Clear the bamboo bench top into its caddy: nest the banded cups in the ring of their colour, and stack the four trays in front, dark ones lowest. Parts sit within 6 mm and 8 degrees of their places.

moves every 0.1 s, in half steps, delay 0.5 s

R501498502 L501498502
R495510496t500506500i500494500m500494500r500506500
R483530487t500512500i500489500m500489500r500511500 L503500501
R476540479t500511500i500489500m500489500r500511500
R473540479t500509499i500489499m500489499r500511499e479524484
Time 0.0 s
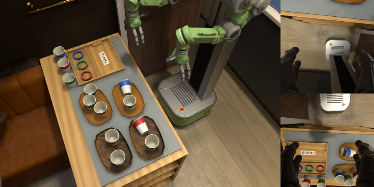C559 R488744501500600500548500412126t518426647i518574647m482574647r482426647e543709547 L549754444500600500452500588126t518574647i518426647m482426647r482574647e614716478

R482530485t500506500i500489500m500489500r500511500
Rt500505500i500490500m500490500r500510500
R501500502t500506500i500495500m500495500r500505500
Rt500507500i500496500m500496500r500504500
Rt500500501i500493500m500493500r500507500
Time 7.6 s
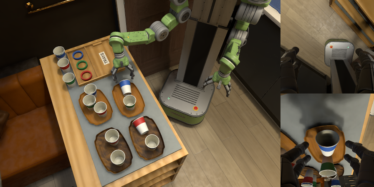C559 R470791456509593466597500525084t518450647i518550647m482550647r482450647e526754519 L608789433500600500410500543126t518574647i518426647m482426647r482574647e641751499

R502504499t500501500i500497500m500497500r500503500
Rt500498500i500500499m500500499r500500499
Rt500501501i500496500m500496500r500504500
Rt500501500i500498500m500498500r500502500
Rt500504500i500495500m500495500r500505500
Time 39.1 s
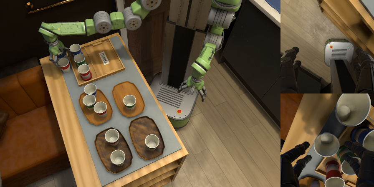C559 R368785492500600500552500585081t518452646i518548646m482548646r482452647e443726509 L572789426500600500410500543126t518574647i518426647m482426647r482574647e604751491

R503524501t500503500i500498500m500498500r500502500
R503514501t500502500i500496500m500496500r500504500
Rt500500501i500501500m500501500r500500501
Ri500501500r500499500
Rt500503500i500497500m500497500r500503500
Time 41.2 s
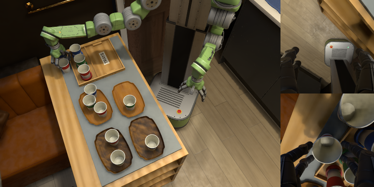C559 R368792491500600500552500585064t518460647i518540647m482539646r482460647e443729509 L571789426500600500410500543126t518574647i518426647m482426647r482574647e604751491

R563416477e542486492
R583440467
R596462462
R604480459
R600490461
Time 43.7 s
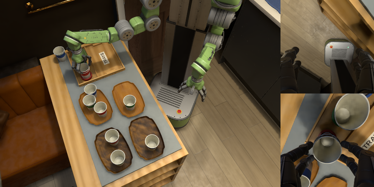C559 R405788477500600500552500585063t518460647i518539647m482538646r482460647e473741508 L571789426500600500410500543126t518574647i518426647m482426647r482574647e604751491

Rt500494500i500506500m500507500r500494500
hold
R501498502
Rt500499500
hold
hold
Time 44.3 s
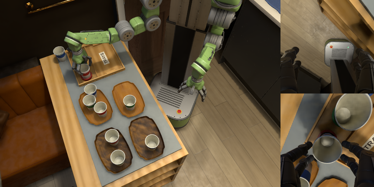C559 R405789477500600500552500585068t518458647i518542647m482541647r482458647e473742508 L571789426500600500410500543126t518574647i518426647m482426647r482574647e604751491

R499478505
R490458511t500498500i500502500m500502500r500498500
R466460532
R439476555t500499500
R425490565
R421496567
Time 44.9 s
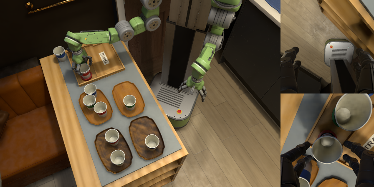C559 R404789477500600500552500585078t518453647i518547647m482546647r482453647e473742508 L571789426500600500410500543126t518574647i518426647m482426647r482574647e604751491

R421500567500498500500
R423502566
R424502568
R424502568
R425502565
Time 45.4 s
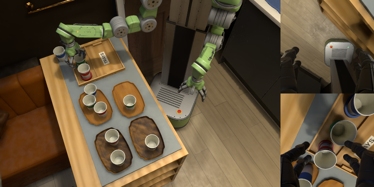C559 R392782487500600500552500585081t518452647i518548647m482548647r482452647e464736510 L572789426500600500410500543126t518574647i518426647m482426647r482574647e604751491

R427504562
R442502551
R459500536e464478514
R481498518e482494506
R496498505e496502500
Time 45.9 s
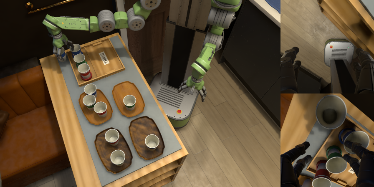C559 R371783505501600500552500586081t518452647i518548647m482548647r482452647e446728516 L571789426500600500410500543126t518574647i518426647m482426647r482574647e604751491

Re501502497
R503498501
R503500501
R503514501
R503526501501502502500t500503500i500498500m500497500r500503500
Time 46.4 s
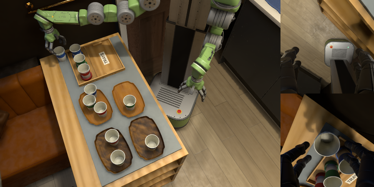C559 R357784516501600500552500586081t518452647i518548647m482548647r482452647e434720521 L571789426500600500410500543126t518574647i518426647m482426647r482574647e604751491

R503528501i500496500m500496500r500504500
R503524501
R503512501t500499500i500499500r500501500
Rt500502500i500497500m500496500r500503500
R503498501t500501500i500501500m500501500r500499500
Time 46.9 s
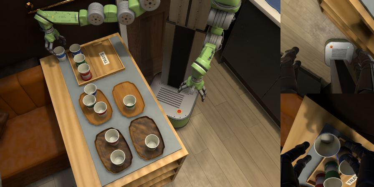C559 R357785516500600500552500586081t518452647i518548647m482548647r482452647e434721521 L571789426500600500410500543126t518574647i518426647m482426647r482574647e604751491

Ri500498500m500498500r500502500
Rt500505500i500495500m500495500r500505500
Ri500495500m500495500r500505500
Rt500505500i500495500m500495500r500505500
Rt500505500i500500499m500495500r500500499
Rt500502500i500496500m500496500r500504500
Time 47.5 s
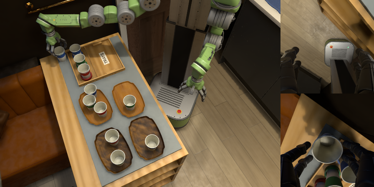C559 R356791516500600500552500585074t518455647i518545647m482544647r482455647e434724521 L571789426500600500410500543126t518574647i518426647m482426647r482574647e604751491

hold
hold
R503480501
R503458501
R504434502
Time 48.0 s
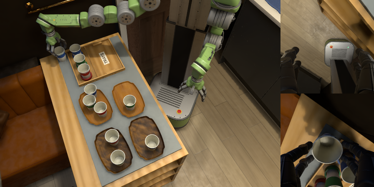C559 R356791516500600500552500585066t518460647i518542646m482539647r482459646e434724521 L571789426500600500410500543126t518574647i518426647m482426647r482574647e604751491

R505416501
R512408497
R521414492e509470495
R534446487e518500494
R539478484m500498500e524518493
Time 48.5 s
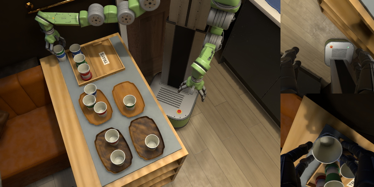C559 R356785516499600500552500585065t518459647i518540647m482539647r482460647e434722521 L571789426500600500410500543126t518574647i518426647m482426647r482574647e604751491

R527496491e516516495
hold
hold
R503500501
hold
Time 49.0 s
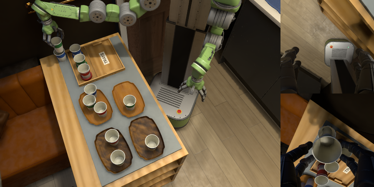C559 R361766514499600500552500585064t518460647i518540647m482538647r482460647e437716520 L572789426500600500410500543126t518574647i518426647m482426647r482574647e604751491

hold
hold
R504498500
hold
hold
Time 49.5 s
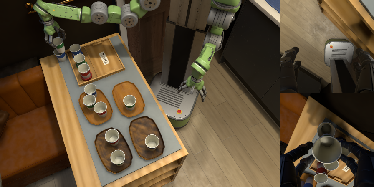C559 R363766513500600500552500585064t518460647i518540647m482538647r482460647e439718520 L571789426500600500410500543126t518574647i518426647m482426647r482574647e604751491

hold
R525498492
R549498480
R572496469
R590496463
R597498459
R593498461
R574498468
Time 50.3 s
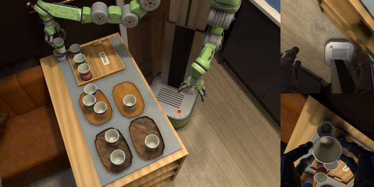C559 R365766512500600500552500585064t518460647i518539647m482538647r482460647e441719519 L571789426500600500410500543126t518574647i518426647m482426647r482574647e604751491

R552500478500500496500
R529500490
hold
hold
R503498501
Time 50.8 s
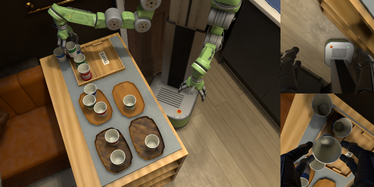C559 R387766503498600500552501585064t518460647i518539647m482538647r482460647e460727516 L572789426500600500410500543126t518574647i518426647m482426647r482574647e604751491

R503500501
R503516501499500503500
R501538502500500504500
R503562501
R503574501501498502500e513546502
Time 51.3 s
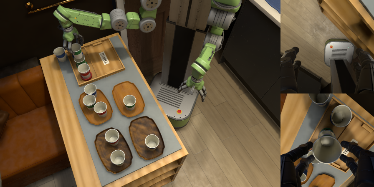C559 R394766500500600500552500585064t518460647i518539647m482538647r482460647e465727515 L571789426500600500410500543126t518574647i518426647m482426647r482574647e604751491

R503566501
R503550501499500503500
R503536501
R503524501i500499500r500501500
R503512501m500499500
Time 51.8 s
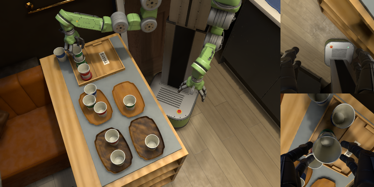C559 R394774500499600500552500585063t518460647i518539647m482538647r482461647e466734515 L571789426500600500410500543126t518574647i518426647m482426647r482574647e604751491

Rt500499500i500501500m500501500r500499500
Rt500498500i500502500m500502500r500498500
Rt500497500i500503500m500503500r500498500
Rt500497500i500503500m500503500r500497500
Rt500494500i500506500m500507500r500494500
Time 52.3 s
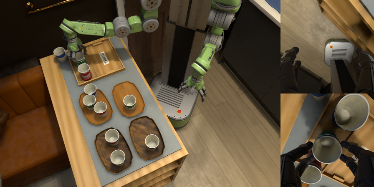C559 R394788500498600501552501585063t518460647i518539647m482538647r482460647e469742516 L571789426500600500410500543126t518574647i518426647m482426647r482574647e604751491

Rt500496500
Rm500505500
hold
hold
hold
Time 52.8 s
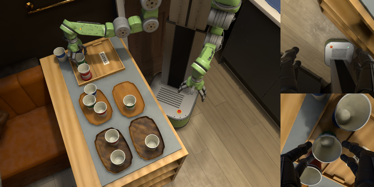C559 R394788499498600501552501585070t518457647i518542647m482541647r482458647e469742516 L571789426500600500410500543126t518574647i518426647m482426647r482574647e604751491

hold
hold
R502496503
hold
R501498502
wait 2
R498476504
R486458508t500498500i500502500m500502500r500498500
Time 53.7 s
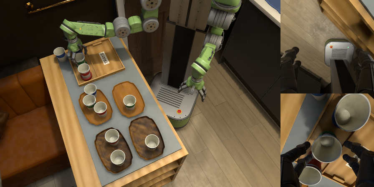C559 R394788500498600501552501585077t518454647i518547647m482547647r482453647e469742516 L571789426500600500410500543126t518574647i518426647m482426647r482574647e604751491

R453464523500500500500
R425484538499500498500
R407498543499500498500
R404508545
R404510545498500501500
R412510543498500501500
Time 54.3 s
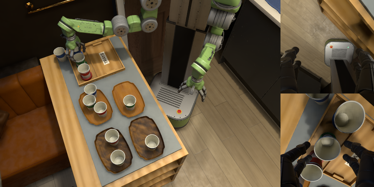C559 R391783501498600501552501585079t518453647i518547647m482547647r482453647e467739516 L572789426500600500410500543126t518574647i518426647m482426647r482574647e604751491

R430506535
R450504525
R476500514
R493498504
hold
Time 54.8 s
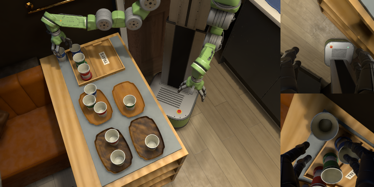C559 R365784512501600500552500586081t518452647i518548647m482548647r482452647e444729519 L571789426500600500410500543126t518574647i518426647m482426647r482574647e604751491

R503498501
hold
R503500501
R503514501
R503528501t500503500i500498500m500498500r500502500
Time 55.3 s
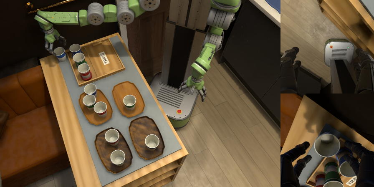C559 R356786516500600500552500585081t518452647i518548647m482548647r482452647e433721521 L571789426500600500410500543126t518574647i518426647m482426647r482574647e604751491

R503530501i500497500m500496500r500503500
R503522501
R504512500t500499500i500499500m500499500r500501500
Rt500501500i500497500m500497500r500503500
Rt500500499i500499500m500501500r500501500
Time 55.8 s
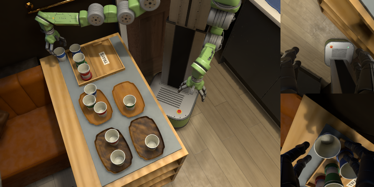C559 R356788516500600500552500586081t518452647i518548647m482548647r482452647e434722521 L571789426500600500410500543126t518574647i518426647m482426647r482574647e604751491

Rt500502500i500497500m500496500r500503500
Rt500502500i500497500m500496500r500503500
Rt500505501i500496500m500495500r500504500
Rt500505500i500495500m500495500r500505500
Rt500505500i500495500m500495500r500505500
Rt500500499i500500499m500495500r500500499
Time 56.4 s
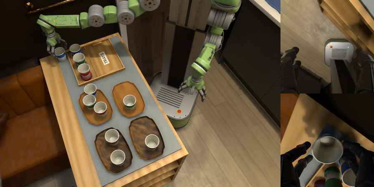C559 R356793516500600500552500586074t518455646i518545647m482544647r482455647e434724521 L571789426500600500410500543126t518574647i518426647m482426647r482574647e604751491

Rt500502499i500496499m500497499r500503499
Rt500502500
Ri500497500r500504500
Rm500498500
hold
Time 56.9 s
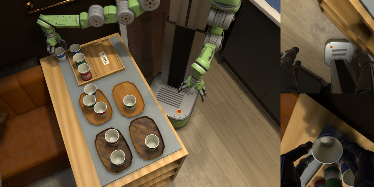C559 R356793516500600500552500586066t518459647i518541647m482539647r482459647e434724521 L571789426500600500410500543126t518574647i518426647m482426647r482574647e604751491

hold
R504480502
R504462502
R505438501
R513422502
R524414505
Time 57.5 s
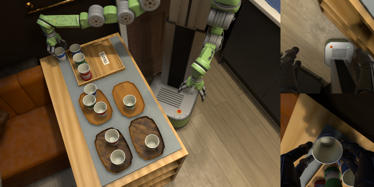C559 R356793516500600500552500586065t518460647i518540646m482539646r482460646e434724521 L571789426500600500410500543126t518574647i518426647m482426647r482574647e604751491

R538416510
R559428514
R575446516
R586468519
R587486518
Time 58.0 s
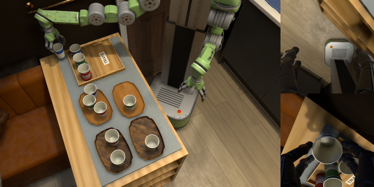C559 R357781517499600500552501586064t518460647i518540646m482539646r482460646e435721521 L571789426500600500410500543126t518574647i518426647m482426647r482574647e604751491

R572504515
R548514511
R525512506
hold
R503500501501500497500
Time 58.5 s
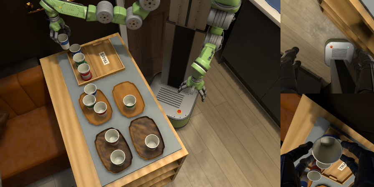C559 R373764520498600499552501586064t518460647i518540646m482538646r482460646e449720523 L571789426500600500410500543126t518574647i518426647m482426647r482574647e604751491

hold
R503498501
R503502501
R503518501
R502538499
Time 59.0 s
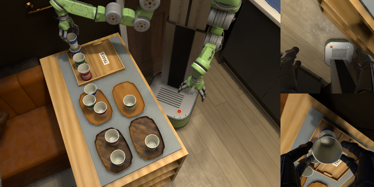C559 R383766522499600500552501586064t518460647i518540646m482538646r482460646e458723524 L571789426500600500410500543126t518574647i518426647m482426647r482574647e604751491

R502562499
R503578501
R503570501
R503552501
R503536501
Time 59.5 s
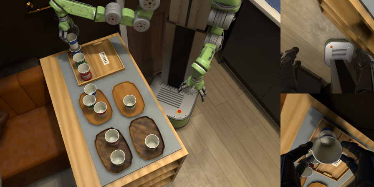C559 R383768522500600500552500586064t518460647i518540646m482538646r482460647e458724524 L572789426500600500410500543126t518574647i518426647m482426647r482574647e604751491

R503526501i500499500r500501500
R503514501m500499500
Rt500499500i500501500m500501500r500499500
Rt500498500i500502500m500502500r500498500
Rt500497500i500503500m500503500r500498500
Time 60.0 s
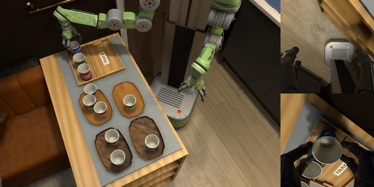C559 R383785522501600500552500586064t518460647i518540646m482538646r482460647e459735524 L571789426500600500410500543126t518574647i518426647m482426647r482574647e604751491

Rt500497500i500503500m500503500r500497500
Rt500494500i500506500m500507500r500494500
Rt500496500
Rt500497500
hold
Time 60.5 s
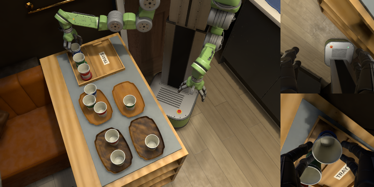C559 R383789522500600500552500586065t518459647i518540646m482539646r482459647e460737524 L571789426500600500410500543126t518574647i518426647m482426647r482574647e604751491

hold
hold
R506476494500504500500
R512456481500508500500t500498500i500502500m500502500r500498500
R524458451500516500500
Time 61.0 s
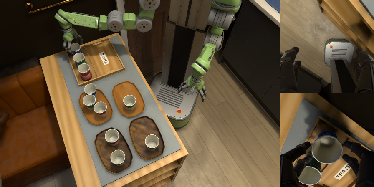C559 R383789522500600500552500586078t518453647i518547646m482546647r482453647e460738524 L571789426500600500410500543126t518574647i518426647m482426647r482574647e604751491

R538474419500522500500
R544488402500526500500
R547496398500528500500
R545500399500526500500
R546502401499526498500
R546502401499526498500
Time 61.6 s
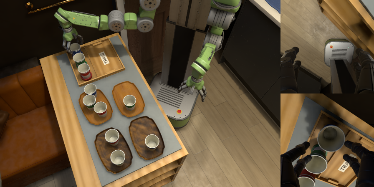C559 R387782514500600500559500581081t518452647i518548647m482548647r482452647e461735522 L571789426500600500410500543126t518574647i518426647m482426647r482574647e604751491

R546504401499526498500
R545502399498528501500
R543502400498528501500
R546502401499526498500
R546502401499526498500
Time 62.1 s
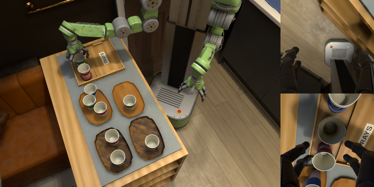C559 R399782487500600501578500563081t518451647i518548647m482548647r482452647e469739512 L571789426500600500410500543126t518574647i518426647m482426647r482574647e604751491

R544502402498526501500e508496458
R543502405498526501500e507496456
R536500423498522501500
R527500447497514499500
R512498474497508499500
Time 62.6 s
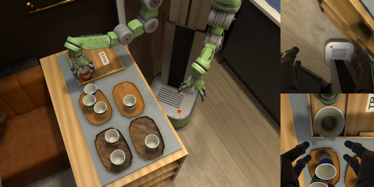C559 R411783459500600501591499542081t518451647i518548647m482548647r482452647e472742501 L572789426500600500410500543126t518574647i518426647m482426647r482574647e604751491

hold
R501498502
hold
R501500502
R499514503500498500500
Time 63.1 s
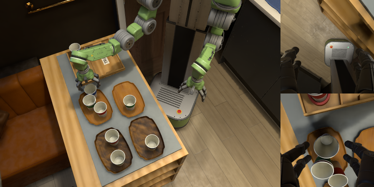C559 R420784438500600500597500524081t518451647i518548647m482548647r482452647e473742490 L572789426500600500410500543126t518574647i518426647m482426647r482574647e604751491

R499526503t500503500i500497500m500497500r500503500
R499528503i500496500m500496500r500504500
R499524503i500498500m500498500r500502500
R499514503t500502500i500497500m500497500r500503500
Ri500497500m500497500r500503500
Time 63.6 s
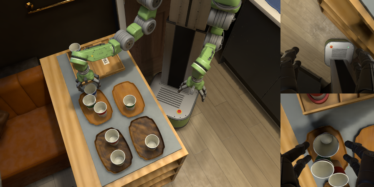C559 R420785438500600500597500523081t518451647i518548647m482548647r482452647e473742489 L572789426500600500410500543126t518574647i518426647m482426647r482574647e604751491

Rt500499500i500498500m500499500r500502500
R503498501t500501500i500498500m500498500r500502500
Rt500504500i500495500m500495500r500505500
hold
Rt500505500i500495500m500495500r500505500
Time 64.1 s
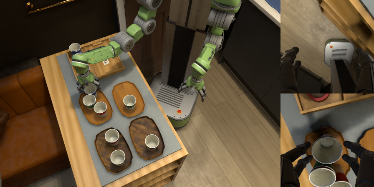C559 R419791438500600500597500524075t518455647i518545646m482545646r482455647e473746490 L572789426500600500410500543126t518574647i518426647m482426647r482574647e604751491

Rt500505500i500495500m500495500r500501500
Rt500501500i500498500m500498500r500502500
Rt500501500i500496500m500496500r500504500
Ri500497500m500497500
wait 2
R501478502
R500452504
R496426514
R491410528
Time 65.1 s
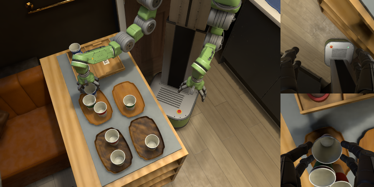C559 R419791438500600500597500524064t518459647i518539647m482539647r482460647e473746490 L572789426500600500410500543126t518574647i518426647m482426647r482574647e604751491

R481410551
R473424572
R466448588
R460468598
R458480602e498460548 Le499502498
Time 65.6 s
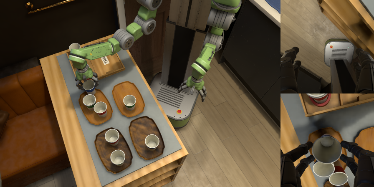C559 R418779440500600500597500524064t518459647i518539647m482538647r482461647e473741490 L572789426500600500410500543126t518574647i518426647m482426647r482574647e604751491

R459488603e494474545
R459492603
R459496603
R458492602501500502500
R459492603
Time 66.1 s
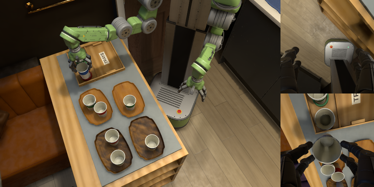C559 R409764462500600499597500524063t518459647i518538647m482538647r482461647e471728499 L572789426500600500410500543126t518574647i518426647m482426647r482574647e604751491

R459492603e475498536
R459494603e470500536
R459496603
R462500597
R471508580
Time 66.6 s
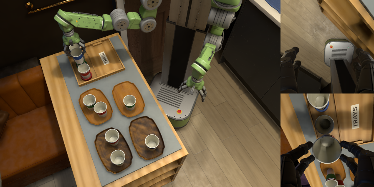C559 R397762490500600499597500524063t518459647i518538647m482538647r482461647e468724511 L571789426500600500409500543126t518574647i518426647m482426647r482574647e604752491

R479514559
R490510529
hold
R504498500
hold
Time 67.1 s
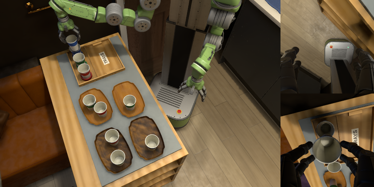C559 R386762517501600499597500524063t518459647i518538647m482538647r482461647e460722521 L571789426500600500410500543126t518574647i518426647m482426647r482574647e604752491

R503500501
R503516501
R503538501503500501500
R503562498
R503574498e507542500
